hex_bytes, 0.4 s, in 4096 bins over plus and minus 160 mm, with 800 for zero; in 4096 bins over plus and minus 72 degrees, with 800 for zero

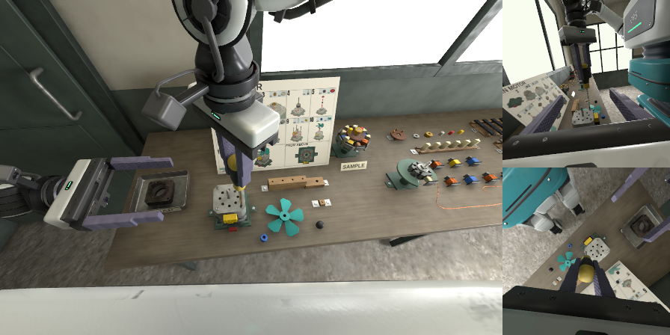R -27 294 199, 0 100 -1, -69 0 72, 29. L -182 316 181, 99 6 11, 11 0 -99, 113. Base. Head -1 54. Camera 1353, 0 81 59, 100 0 0

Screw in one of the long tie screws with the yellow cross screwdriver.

7F57F47E280480230CFF78008008008008008001EA800800800800800
